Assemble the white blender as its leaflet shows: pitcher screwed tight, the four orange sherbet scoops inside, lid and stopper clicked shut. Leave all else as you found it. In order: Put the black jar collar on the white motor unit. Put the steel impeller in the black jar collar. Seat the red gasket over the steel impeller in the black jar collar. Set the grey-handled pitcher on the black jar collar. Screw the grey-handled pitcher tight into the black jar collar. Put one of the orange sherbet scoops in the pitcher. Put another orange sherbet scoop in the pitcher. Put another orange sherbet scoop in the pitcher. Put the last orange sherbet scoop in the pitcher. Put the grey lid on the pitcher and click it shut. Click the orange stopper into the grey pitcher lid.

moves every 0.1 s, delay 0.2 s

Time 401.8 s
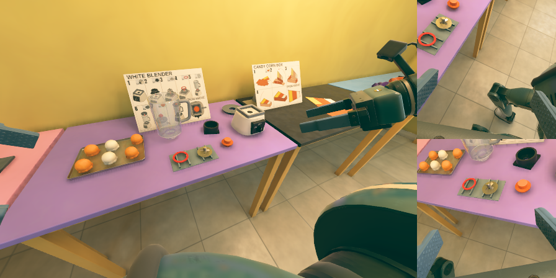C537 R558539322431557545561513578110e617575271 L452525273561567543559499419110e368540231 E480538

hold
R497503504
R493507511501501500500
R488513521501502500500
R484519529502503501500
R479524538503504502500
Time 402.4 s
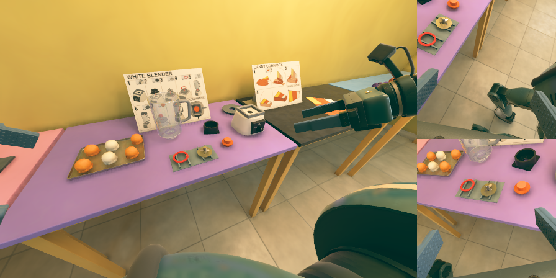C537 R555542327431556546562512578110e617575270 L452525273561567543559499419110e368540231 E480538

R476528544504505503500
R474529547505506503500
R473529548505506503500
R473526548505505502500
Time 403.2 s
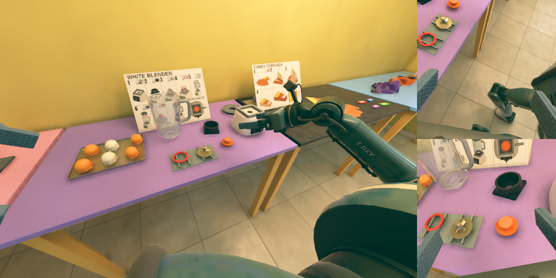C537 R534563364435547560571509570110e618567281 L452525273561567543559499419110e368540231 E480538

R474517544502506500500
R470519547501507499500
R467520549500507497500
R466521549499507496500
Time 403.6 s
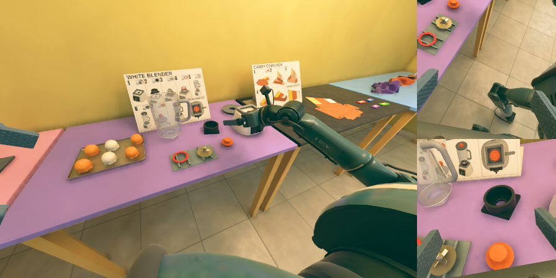C537 R523570383441545567577506563110e605575296 L452525273560567543559499419110e368540231 E480538

R467523548498507495500
R469526545497508495500
R474528538498507495500
R479529529498506496500
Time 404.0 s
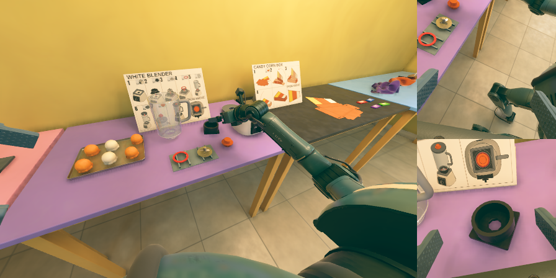C537 R510580403451551571583503555110e582580310 L452525273561567543559499419110e368540231 E480538

R487525519499505498500
R493518511500504499500
R498510505
hold
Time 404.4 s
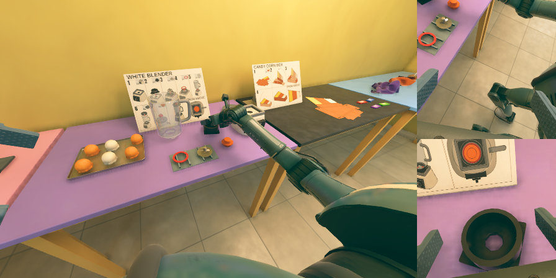C537 R504590412458554574587500549110e571582314 L452525273561567543559499419110e368540231 E480538

hold
hold
R498506503
R496513506499500500500
R496517505
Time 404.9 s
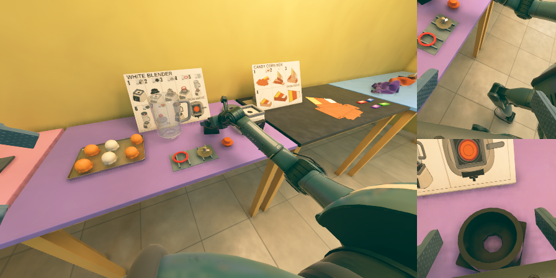C537 R504591413459553574587500549110e570582314 L452525273561567543559499419110e368540231 E480538

R497515503
R499510501
hold
hold
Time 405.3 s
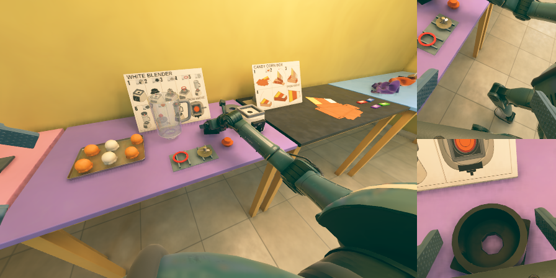C537 R502597415459554573587500549110e567583313 L452525273561567543559499419110e368540231 E480538

hold
R500500500500500500460
R500500500500500500460
R500500500500500500460
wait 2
R500500500500500500460
R500500500500500500460
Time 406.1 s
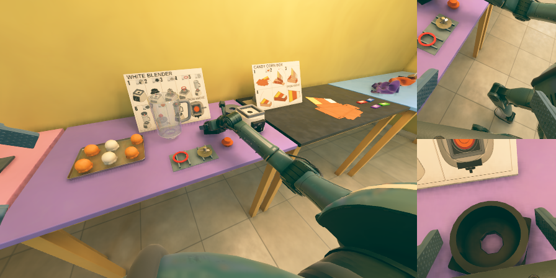C537 R502598415459554573587500549102e567583313 L452525273561567543559499419110e368540231 E480538

R500500500500500500460
R500500500500500500490
R500500500500500500490
R501495500500500500490
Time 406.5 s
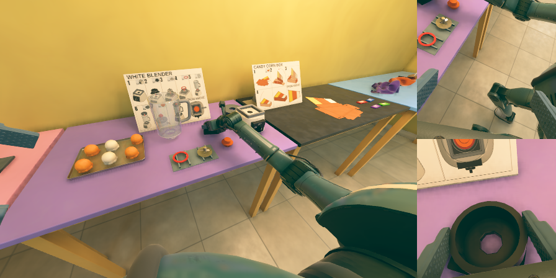C537 R502598415459554573587500549082e567583313 L452525273561567543559499419110e368540231 E480538

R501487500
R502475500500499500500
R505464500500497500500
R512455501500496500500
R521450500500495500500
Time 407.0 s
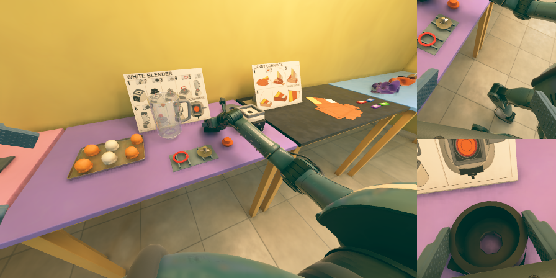C537 R503591414458554573587500549082e569580315 L452525273561567543559499419110e368540231 E480538

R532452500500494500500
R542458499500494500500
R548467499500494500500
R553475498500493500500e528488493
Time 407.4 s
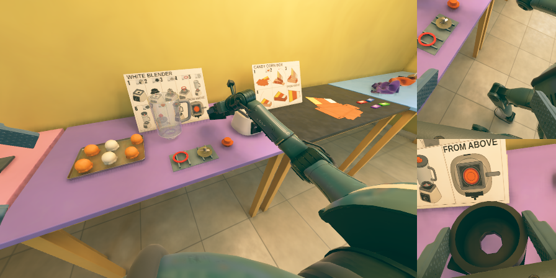C537 R513571414453554569583500556082e578571317 L452525273561567543559499419110e368540231 E480538

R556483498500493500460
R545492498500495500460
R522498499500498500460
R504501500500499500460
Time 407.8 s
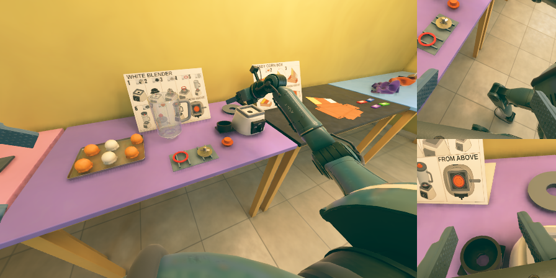C537 R536561413446554565577500564065e589566314 L452525273561567543559499419110e368540231 E480538

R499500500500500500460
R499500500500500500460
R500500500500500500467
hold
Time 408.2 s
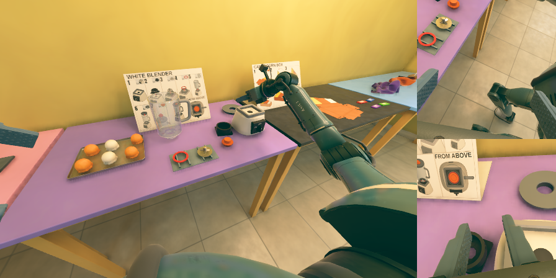C537 R539560412445554564576500565029e590566314 L452525273561567543559499419110e368540231 E480538

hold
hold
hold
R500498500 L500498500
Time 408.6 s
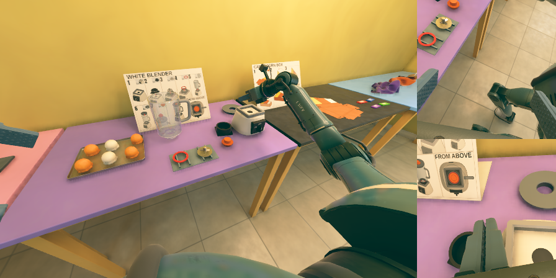C537 R539561412445554564576500565000e590566314 L452525273561567543559499419110e368540231 E480538

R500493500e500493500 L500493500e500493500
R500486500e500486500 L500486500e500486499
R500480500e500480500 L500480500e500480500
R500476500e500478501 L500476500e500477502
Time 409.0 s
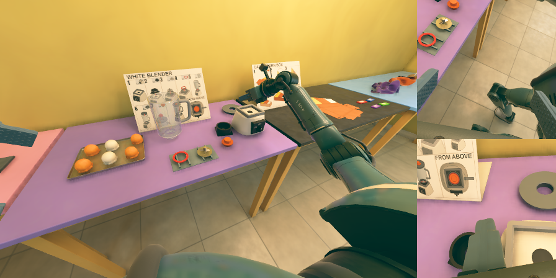C537 R539560412445554564576500565000e590564314 L452524273561567543559499419110e368539231 E480538

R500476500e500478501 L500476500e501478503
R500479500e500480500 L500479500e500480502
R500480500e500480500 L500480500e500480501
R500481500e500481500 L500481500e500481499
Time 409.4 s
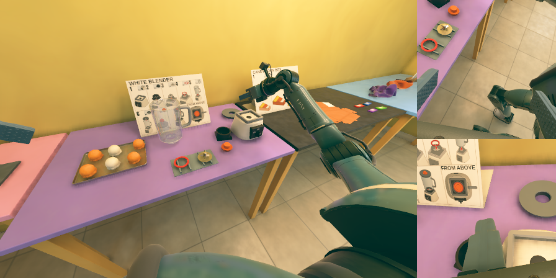C537 R539559412445554564576500565000e590564314 L452523273561567543558499419110e368538232 E480538

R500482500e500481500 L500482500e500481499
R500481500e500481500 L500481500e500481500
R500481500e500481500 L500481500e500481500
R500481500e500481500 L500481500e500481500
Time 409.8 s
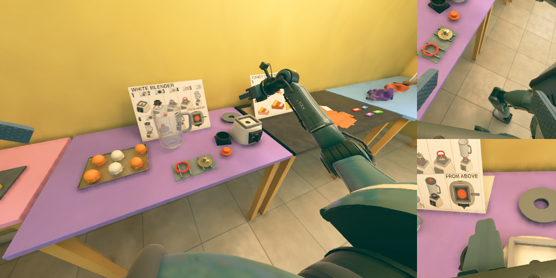C537 R539559413445554564576500565000e590564314 L452523273561567543559499419110e368538232 E480538

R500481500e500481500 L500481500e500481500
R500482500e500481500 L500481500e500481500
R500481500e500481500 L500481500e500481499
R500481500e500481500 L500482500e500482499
